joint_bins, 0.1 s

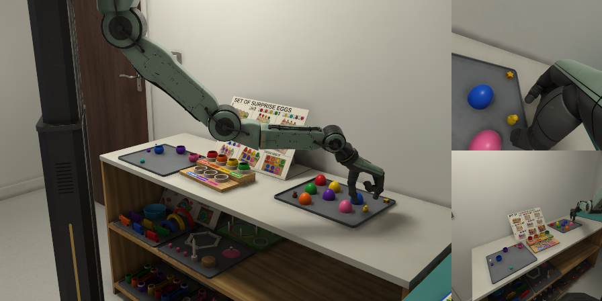R joints 13 39 48 11 -47 -17, 832 -127 823, 8 0 -100, 100 -2 8, 34, tips 19 19 149, 20 92 150, 8 52 89, -13 48 80. Torso joints 668. Camera 45 -1455 1468, 21 93 -31, 97 -23 -1

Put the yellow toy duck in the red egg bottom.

128 131 117 129 135 126 60 128 129 128 128 127 128 128 128 128 128 128 128 128
